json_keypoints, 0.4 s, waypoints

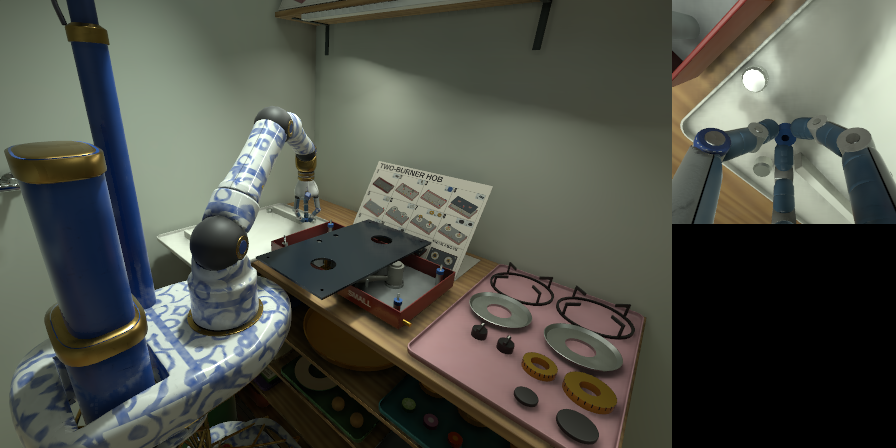R 556 299 55, 2 -1 -100, -37 93 -1, 15, tips 0 -14 146, 14 8 146, -14 8 147. Base. Camera -229 -592 527, 67 63 -38, 70 -72 4
{"arm": {"points": [554.1, 299.6, 175.3, 562.7, 282.4, 55.5, 549.8, 314.7, 55.0], "thumb": [0.0, -14.2, 146.2], "index": [14.1, 7.5, 146.0], "middle": [-13.9, 8.0, 146.5]}, "base": [0.0, 0.0, 0.000]}

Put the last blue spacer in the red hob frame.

{"arm": {"points": [428.0, 220.5, 232.9, 429.1, 209.5, 113.0, 430.2, 229.7, 112.8], "thumb": [0.0, -9.7, 144.3], "index": [7.8, 4.1, 143.2], "middle": [-6.3, 4.3, 143.5]}}
